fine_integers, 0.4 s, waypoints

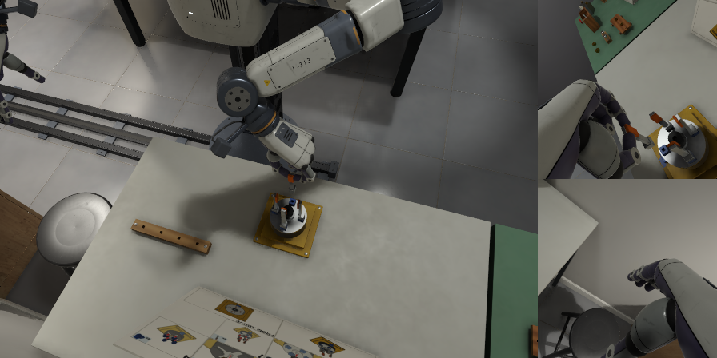R 540 -253 290, 0 0 -100, 100 0 0, 96, tips 15 -12 123, 21 106 124, 4 106 125, -13 107 122, -28 104 102. L 507 339 189, 3 4 -100, -11 -99 -4, 1, tips 18 -34 106, 19 -56 108, 7 -43 64, -9 -41 58, -20 -38 54. Camera 850 448 834, -44 -21 -87, -32 94 -7
54044,-25323,29034,-22208,-22212,11,9600,1495,-1203,12306,2111,10564,12424,395,10633,12532,-1255,10668,12163,-2814,10436,10223,50717,33909,18865,-30946,1779,-444,55,1799,-3416,10612,1854,-5599,10798,659,-4344,6399,-940,-4064,5783,-2041,-3826,5420

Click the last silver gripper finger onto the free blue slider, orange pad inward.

54054,-25324,29046,-22204,-22213,1,9600,1492,-1200,12307,2112,10562,12425,393,10631,12533,-1256,10666,12164,-2815,10434,10224,50766,33853,15082,-30930,1806,-393,47,1838,-3869,10330,1965,-4982,10444,654,-4343,6441,-957,-4088,5739,-1978,-3819,5450
